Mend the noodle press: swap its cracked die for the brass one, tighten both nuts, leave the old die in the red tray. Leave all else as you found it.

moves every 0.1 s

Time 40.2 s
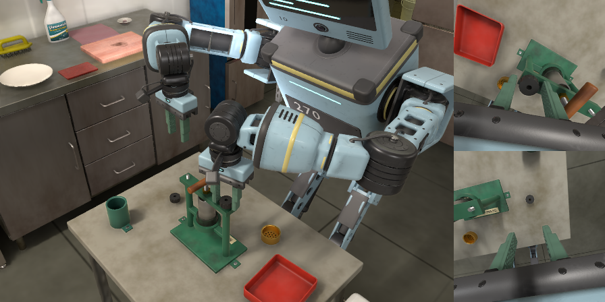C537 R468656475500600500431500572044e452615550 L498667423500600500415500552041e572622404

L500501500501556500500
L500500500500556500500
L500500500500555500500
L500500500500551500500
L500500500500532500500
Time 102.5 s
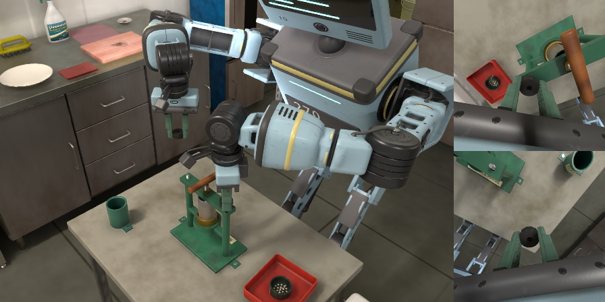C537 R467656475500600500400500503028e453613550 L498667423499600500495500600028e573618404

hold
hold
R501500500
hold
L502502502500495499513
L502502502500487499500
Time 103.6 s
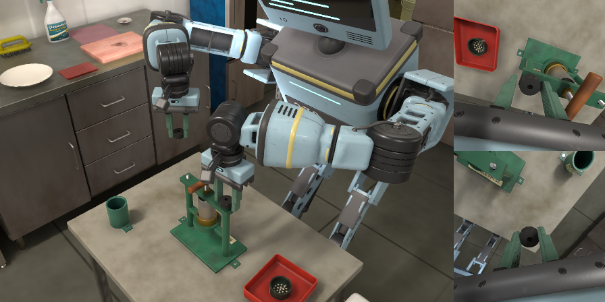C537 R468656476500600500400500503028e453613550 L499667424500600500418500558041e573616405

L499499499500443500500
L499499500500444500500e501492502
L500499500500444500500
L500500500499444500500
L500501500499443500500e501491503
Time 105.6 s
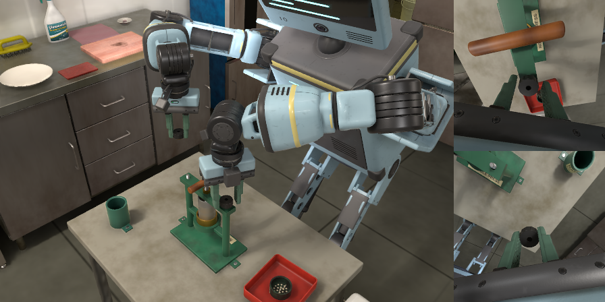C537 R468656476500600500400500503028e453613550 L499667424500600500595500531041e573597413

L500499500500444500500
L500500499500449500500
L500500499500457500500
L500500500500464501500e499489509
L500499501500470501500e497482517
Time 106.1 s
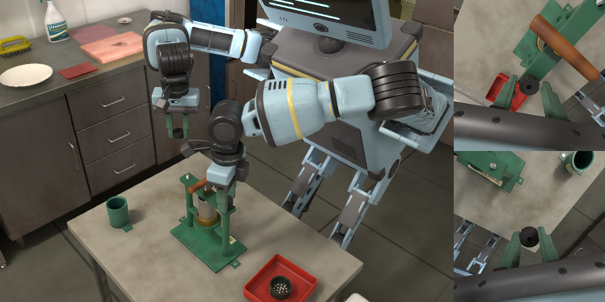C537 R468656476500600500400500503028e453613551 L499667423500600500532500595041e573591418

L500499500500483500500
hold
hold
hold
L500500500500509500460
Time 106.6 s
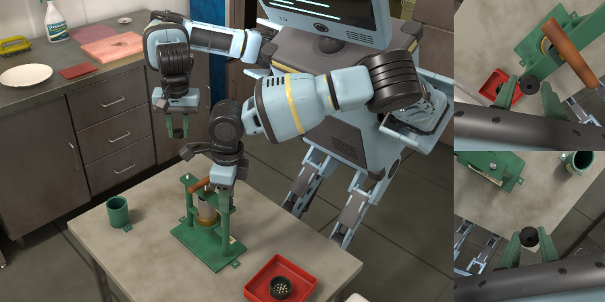C537 R468656475500600500400500503028e453613551 L499667423500600500523500597041e572588421

L500500501500520500500
L500501501500536500500e504513486
L500501501500549500500
L500501501500555499500e502522482
L500501501500556499500
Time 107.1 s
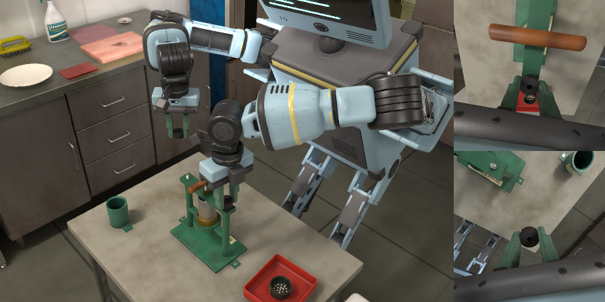C537 R468656475500600500400500503028e453613551 L499667423500600500586500551028e573595414

L501501501500556500500
L501502502500557499500
L501502502500557499500
L501502502500557499500
L501502502500556499500
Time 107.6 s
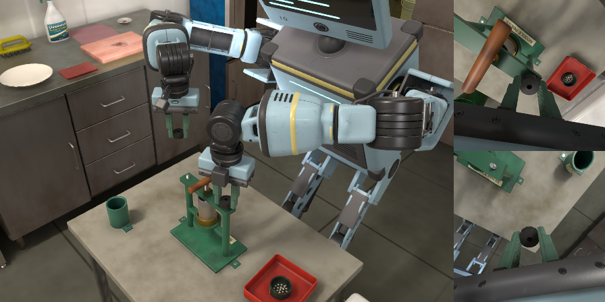C537 R468656475500600500400500503028e453613551 L498667423499600500587501452028e574603409

L501502502500556499500
L501502502500557499500
L502502502499557499500e498507498
L502502502499557499500
L502502502499557499500
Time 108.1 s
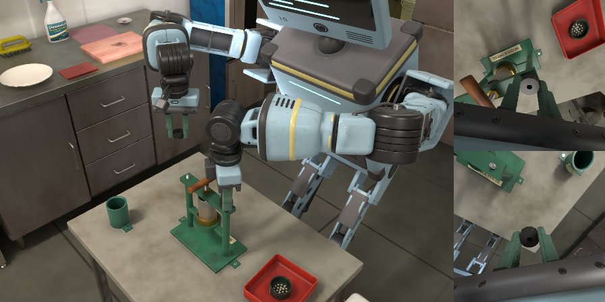C537 R468656476500600500400500503028e453613551 L498667423500600501502501400028e574608407

L502502502499556499500
L502502502499556500500e499506498
L502502501499557500500
L502502501499557500500
L502502501499557500500
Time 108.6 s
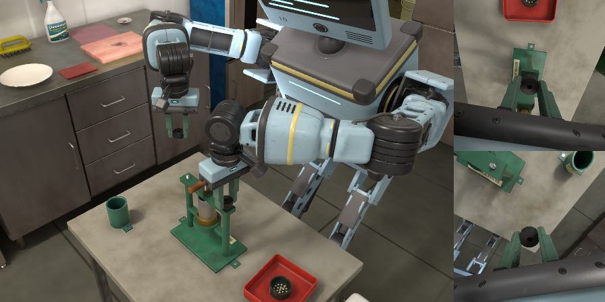C537 R468656476500600500400500503028e453613551 L498667423500600501421501439028e573612406

L501502501499557500500
L501502501499556500500e500503499
L501502501500556500500e501499500
L501502501500557500500
L501502501500557500500
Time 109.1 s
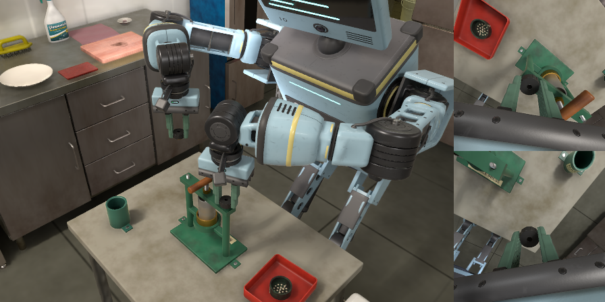C537 R468656476500600500400500503028e453614550 L498667423500600500412500547028e573614405

L501502501500556500500e500506498
L501502501500556500500
L501502502500557500500
L501502502500553500500
L501502502500534500500e501502499
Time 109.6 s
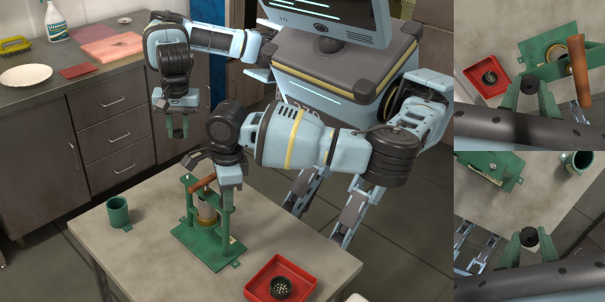C537 R468656475500600500400500503028e453613550 L499667423500600500490500599028e573617405

hold
hold
hold
L500502502500491500513
L500502502500480500500
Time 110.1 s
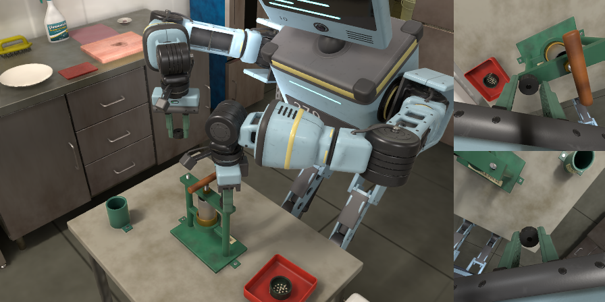C537 R468656476500600500400500503028e453613551 L499667424500600500486500599041e573617405

L500501501500465500500
L500500500500451500500
L500500499500445500500e503492501
L500500500500444501500
L500499500500444501500
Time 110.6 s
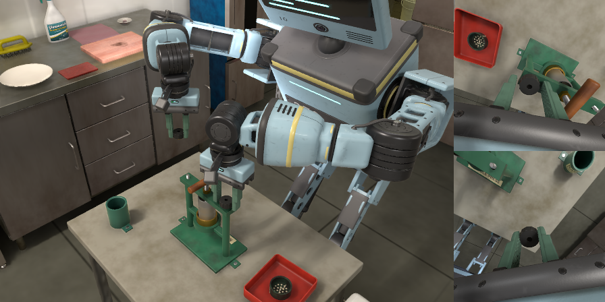C537 R468656476500600500400500503028e453613551 L499667424500600500413500549041e573615405

L500500500500444500500
L500500499500444500500
L500500500500444500500e500490503
L500500500500443500500
L500500500500443500500
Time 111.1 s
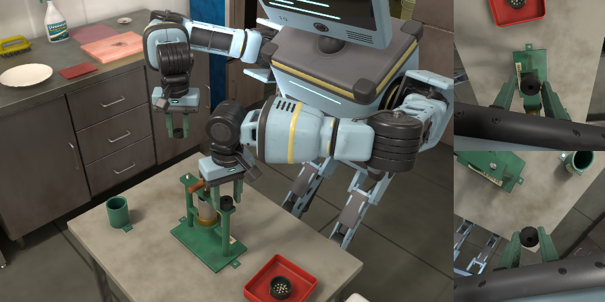C537 R468656476500600500400500503028e453613551 L499667424500600500409500458041e573611406

L500500500500444500500
L500500500500444500500
L500500500499444500500e500490504
L500499500499444500500
L500499500500444501500
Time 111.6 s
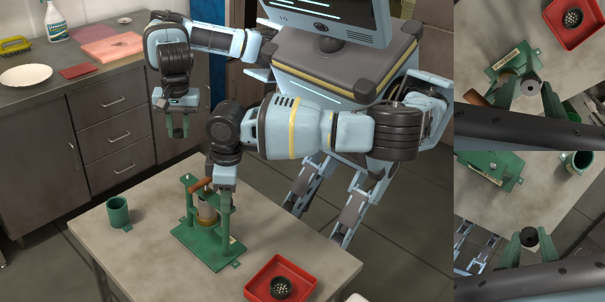C537 R468656476500600500400500503028e453613551 L499667424500600500501500400041e573607408

L500500500500444501500
L500500499500444500500e500490505
L500500500500444500500
L500500500500444500500
L500500500500444500500e500488507
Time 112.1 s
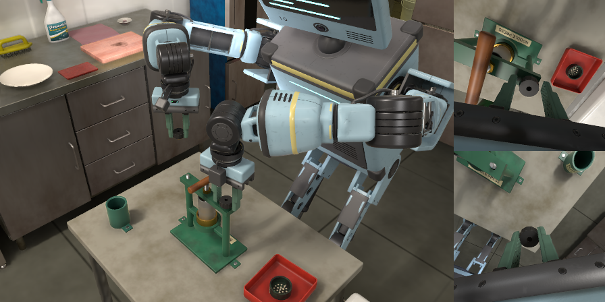C537 R468656476500600500400500503028e453613551 L499667424500600500581500441041e574602410

L500500500500444500500
L500499500500444500500
L500499500500444500500
L500500499499444500500
L500500500500444501500
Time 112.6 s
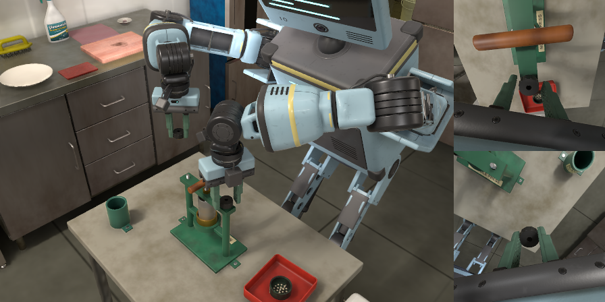C537 R468656476500600500400500503028e453613551 L499667424500600500587500550041e573596414

L500500500500445501500e500486510
L500500500500451500500
L500499500500458500500
L500500500500465500500e497486515
L500500500500479500500
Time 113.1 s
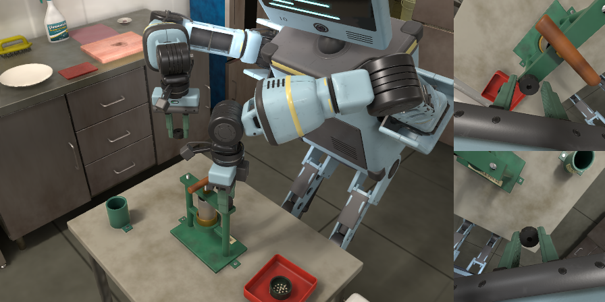C537 R468656476500600500400500503028e453613550 L499667424500600500526500597041e572589420

L499499500500492500500
Le499497503
hold
hold
hold
hold
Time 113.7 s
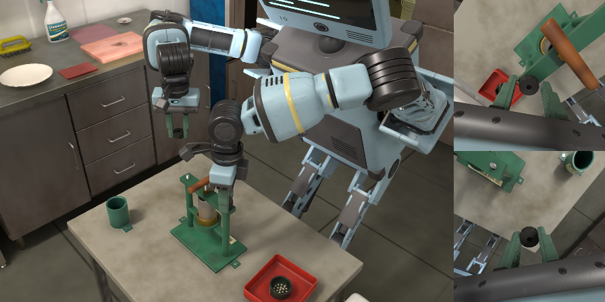C537 R468656476500600500400500503028e453613551 L499667424500600500523500597041e571588422

L500500500500509500460
L500500500500520500500
L501501500500536500500e504515484
L501500500500549500500
L500501500500554499500e504523480
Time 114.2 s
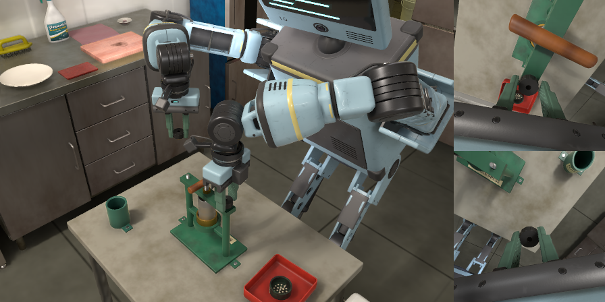C537 R468656476500600500400500503028e453613551 L499667423500600500567500575029e573593417

L500500502500555499500
L500500502500556499500
L501500502500557499500
L501500502500557499500
L501500502500556499500
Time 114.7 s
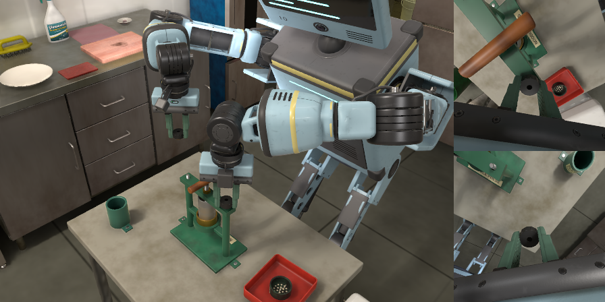C537 R468656475500600500400500503028e453613551 L498667423499600500598501481028e574601410

L501500502500556499500
L501500502500556499500
L502500502499556499500
L502500502499556499500e499506498
L502500502499557499500
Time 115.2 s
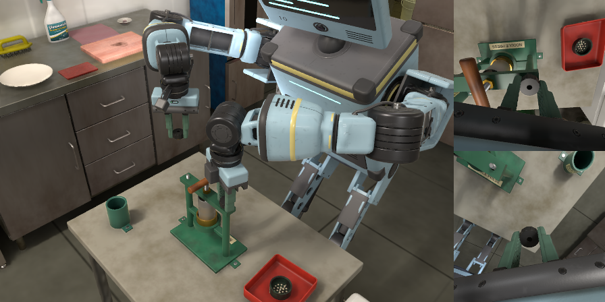C537 R467656475500600500400500503028e453613551 L498667423499600501543501410028e574607407

L502500502499557499500
L502500502499556499500
L502500502499556499500e500505499
L502500501499557500500
L502500501499557500500
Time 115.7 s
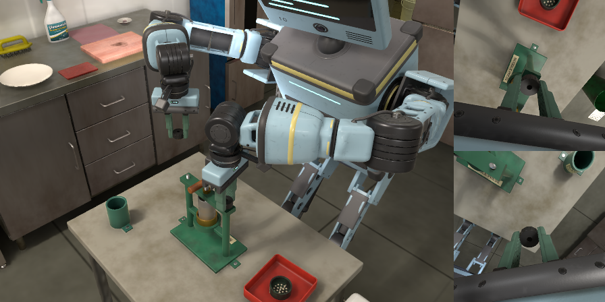C537 R468656476500600500400500503028e453613550 L498667423500600501443501418028e573612406

L502500501499556500500
L502501501499556500500e500503499
L502501501499556500500
L501501501499556500500
L501501501500557501500
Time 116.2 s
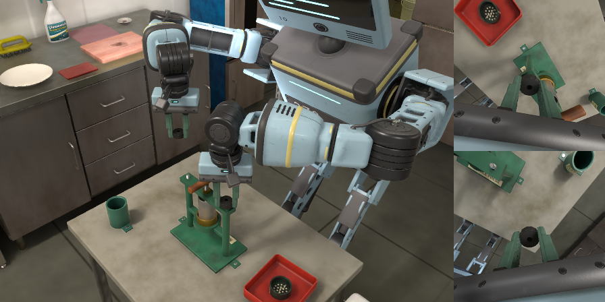C537 R468656476500600500400500503028e453613551 L498667423501600501402501518028e573615405

L501501501500557501500
L501501501500556501500
L501501501500556501500e501504498
L500501501500557500500
L500501502501553500500
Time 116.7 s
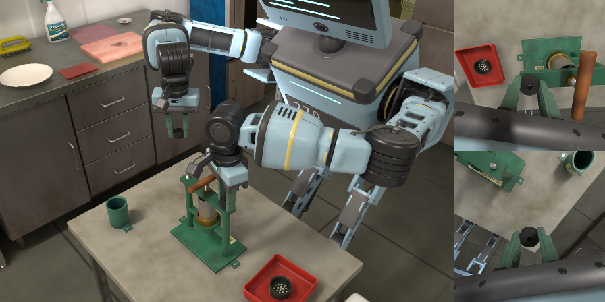C537 R468656476500600500400500503028e453613551 L499667423500600500456500590028e573618405

L500501502501533500500
L500501502501512500500
hold
hold
L500501502501491500513
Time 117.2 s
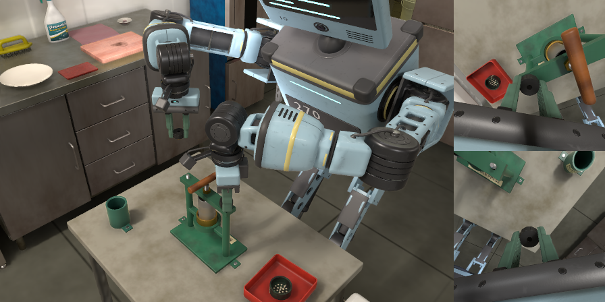C537 R468656476500600500400500503028e453613551 L499667423500600500495500600028e572619404

L500501502501480500500
L500500501500465500500e502493501
L500499500500452500500
L500499500500447500500
L500501500500446500500
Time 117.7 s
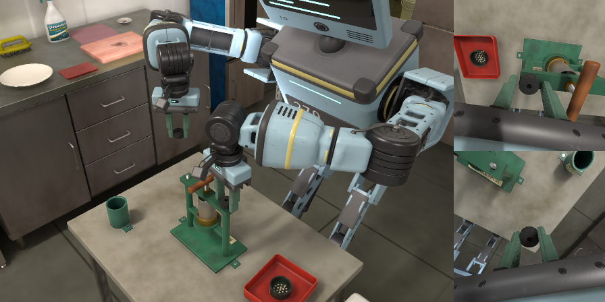C537 R468656476500600500400500503028e453613551 L499667424500600500441500580041e573617405

L500501500500445500500
L500500500500445500500e502494501
L500499500500445500500
L500499500499446500500
L500499500499446501500
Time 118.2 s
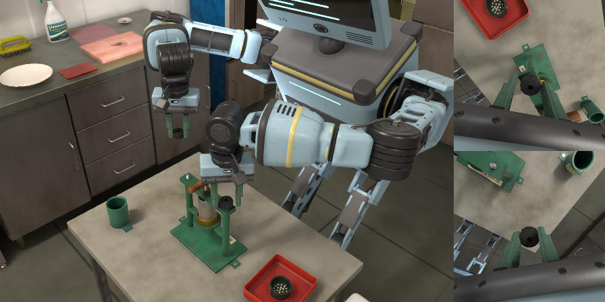C537 R468656476500600500400500503028e453613550 L499668424500600501400501492041e573614405

L500500500500445501500e501490502
L500500500500445500500
L500500500500446500500
L500501500500446500500
L500500500500445500500
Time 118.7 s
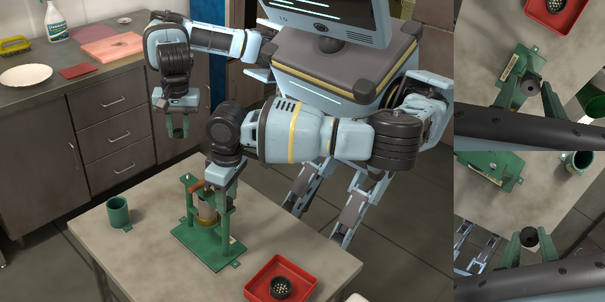C537 R468656476500600500400500503028e453613551 L499668424500600500453500412041e573610406

L500500500500445500500
L500499500500445500500e501489504
L500499500500446500500
L500500500499449500500
L500500500499468500500
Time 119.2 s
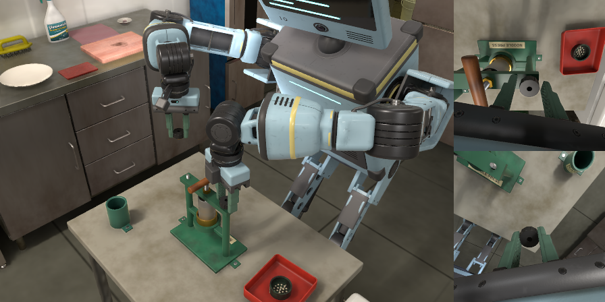C537 R468656476500600500400500503028e453613551 L499667424500600501550500413041e573606408

L500500500500488500500
hold
hold
L500500500500510500460
L500500500500521500500
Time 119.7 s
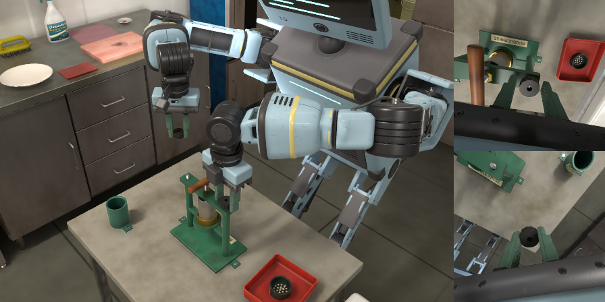C537 R468656476500600500400500503028e453613551 L499667424500600500562500422037e573606408

L500500500500535500500
L500500501500547500500
L500500501501554500500e501506497
L500500501501555500500
L500500501500555500500
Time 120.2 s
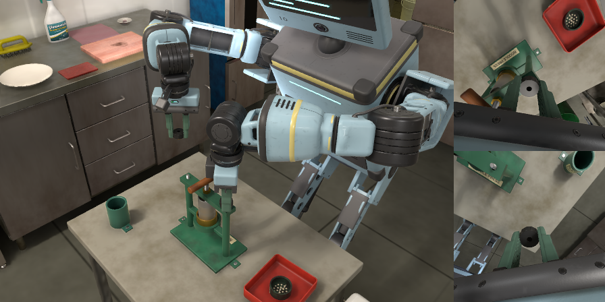C537 R468656475500600500400500503028e453613551 L499667423500600500483500401028e574609407

L500500502501555500500
L500500502501555499500
L500500503500555499500
L500500503500556499500e497505500
L500500503500556499500
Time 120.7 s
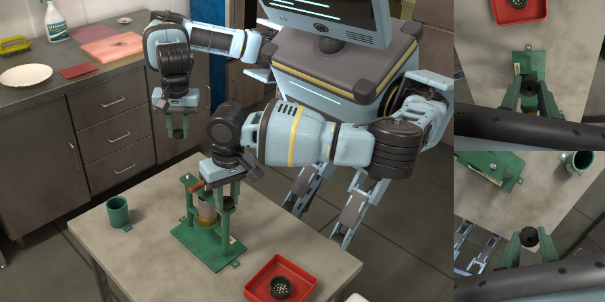C537 R468656475500600500400500503028e453613550 L499667423499600500407499463028e574613405

L501500503500555499500
L501500503500554499500
L501500504500549499500
L501500504500542499500e499500501
L502500504500527499500e498500501
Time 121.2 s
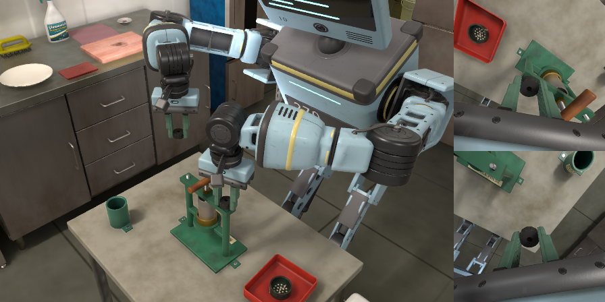C537 R468656475500600500400500503028e453613551 L498667423499600501413499549028e573616405

Le498500501
hold
hold
L502500503500503499528
hold
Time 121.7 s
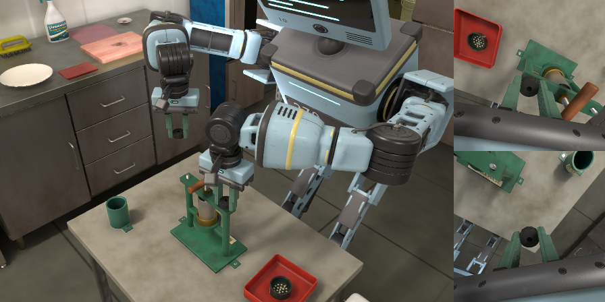C537 R468656475500600500400500503028e453614550 L498667423500600501417499556029e573616405

hold
hold
R500500498 L500499499
R503501489 L500491500
R506501477 L503482500
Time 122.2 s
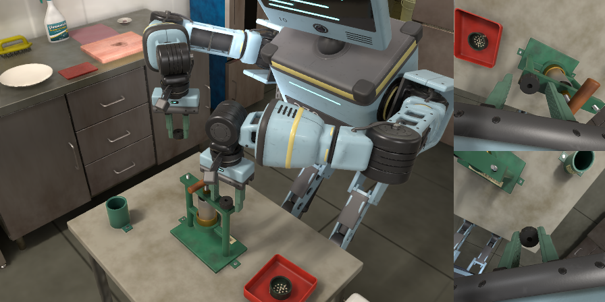C537 R468656474500600500400500503028e453613549 L499666424500600501419500558056e573616405

R510502462e510496465 L516477496
R513503451e515497455 L531477491
R515505448e519499452 L542481488
R513507454 L546486488
R507511472 L545487489
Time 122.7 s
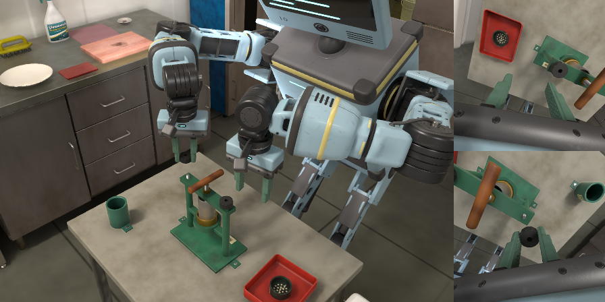C537 R475659450500600501400500503028e461613526 L515656419500600500419500558056e588611398

R502514489 L540487490
R500510499 L529491493
L518495496
R500500500 L508498498
hold
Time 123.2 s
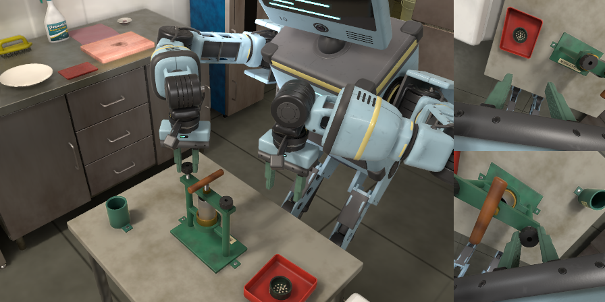C537 R475662447500600500400500503028e462615523 L529651416500600500419500558056e601610394

hold
hold
R500501500 L500500500
R500503501
R500506501
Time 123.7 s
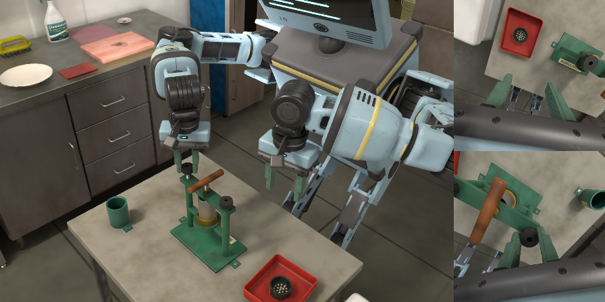C537 R475663447500600500400500503028e462615523 L529651416500600500419500558056e601610394

R500508500
R500509500
R500509501
R500505501
hold
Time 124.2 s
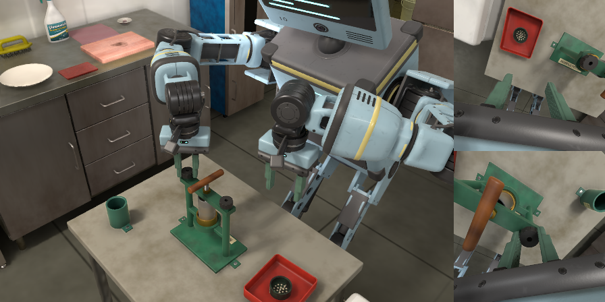C537 R475666447500600500400500503028e461617524 L529651416500600500419500558056e601610394

hold
R501503501500522500500
R500503501500544500500
R501503501500553500500e501495500
R501503501500555500500
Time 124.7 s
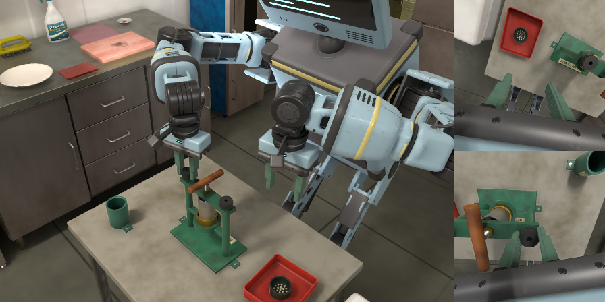C537 R475666447500600500420500560028e461616524 L529651416500600500419500558056e601610394

R501503501500555500500
R501503501500554500500e501494502
R501503501500554500500
R501503500500555501500
R501503500500555501500
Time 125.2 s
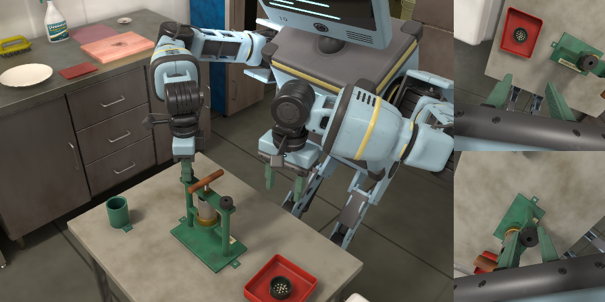C537 R475666448501600500497500600028e462613524 L529651416500600500419500558056e601610394

R501503500500554501500e502493501
R501503500500554501500
R501503500500555501500
R501503500500555501500e504489500
R501503500500554501500
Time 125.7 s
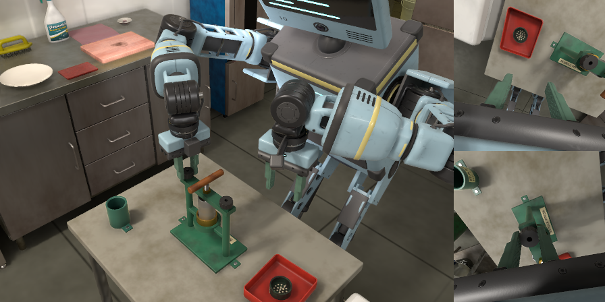C537 R475666448501600500588499548028e463608524 L529651416500600500419500558056e601610394

R501503500501554502500
R500503500501554502500
R500503500501554502500
R500503500501555501500
R500503500501555501500e507488497
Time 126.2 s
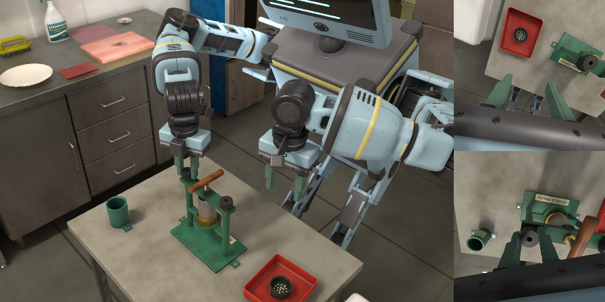C537 R475666448501600499588498452028e465605525 L529651416500600500419500558056e601610394

R500503500501554501500
R500502500502554501500
R500502500502555501500
R500502500502555501500
R500502500502554500500e510488495
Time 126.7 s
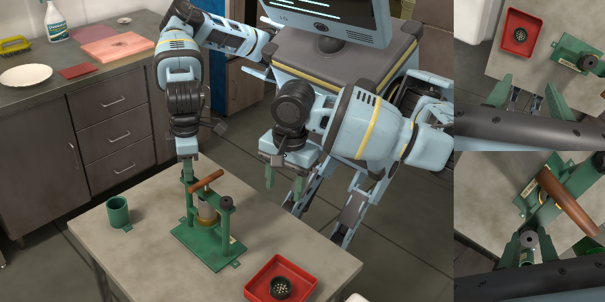C537 R475667448500600499507499400028e468599524 L529651416500600500419500558056e601610394

R500502500501554500500
R500502500501554500500
R500502500501554500500
R500502500501554500500
R500502500501554500500
